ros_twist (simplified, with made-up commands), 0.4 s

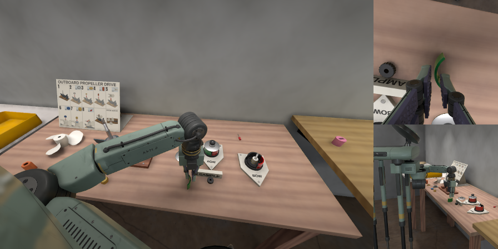R 502 188 67, 0 0 -100, -55 84 0, 12. Base. Camera 230 44 561, 68 40 -61, 51 -86 0

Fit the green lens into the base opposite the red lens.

twist: {linear: {x: 0.001, y: 0.000, z: -0.065}, angular: {x: 0.00, y: 0.00, z: 0.00}}
gripper: {position: 0.025}
cmd_vel: {linear: {x: 0.000, y: 0.000}, angular: {z: 0.000}}
